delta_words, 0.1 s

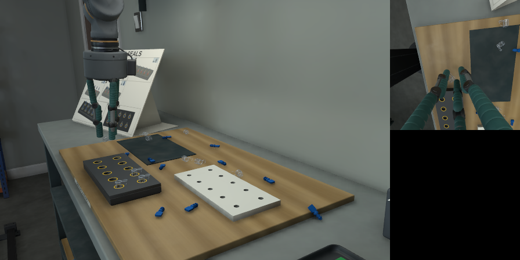R -226 206 819, -8 100 4, 40 -1 92, 27. Base. Camera 278, -1 25 97, 100 4 0

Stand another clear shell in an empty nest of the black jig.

R right 5 up 1 near 18 ccw 26 tipright 2 close 1
